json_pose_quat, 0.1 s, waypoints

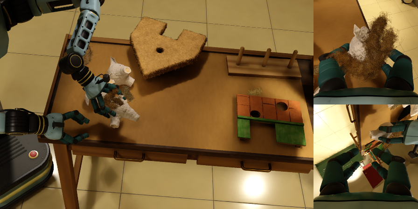R 613 125 181, 31 82 -49, -65 55 52, 29, tips 19 -23 131, 19 23 131, -19 23 131, -19 -23 131. L 567 296 123, 67 32 -67, 45 -89 2, 63, tips 19 39 131, 19 -40 131, -19 -34 131, -19 34 131. Camera 1375 -338 1342, -45 47 -76, 67 74 7
{"right": {"position": [0.613, 0.125, 0.181], "rotation": [0.304, -0.246, 0.827, 0.403], "gripper": 0.029, "thumb": [0.019, -0.023, 0.131], "index": [0.019, 0.023, 0.131], "middle": [-0.019, 0.023, 0.131], "ring": [-0.019, -0.023, 0.131]}, "left": {"position": [0.567, 0.296, 0.123], "rotation": [0.085, -0.890, -0.214, -0.394], "gripper": 0.063, "thumb": [0.019, 0.039, 0.131], "index": [0.019, -0.040, 0.131], "middle": [-0.019, -0.034, 0.131], "ring": [-0.019, 0.034, 0.131]}}

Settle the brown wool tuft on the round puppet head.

{"right": {"position": [0.605, 0.134, 0.186], "rotation": [0.287, -0.231, 0.819, 0.440], "gripper": 0.030}, "left": {"position": [0.564, 0.297, 0.124], "rotation": [0.058, -0.901, -0.155, -0.402], "gripper": 0.048, "thumb": [0.019, 0.028, 0.130], "index": [0.019, -0.021, 0.129], "middle": [-0.019, -0.022, 0.129], "ring": [-0.019, 0.022, 0.129]}}
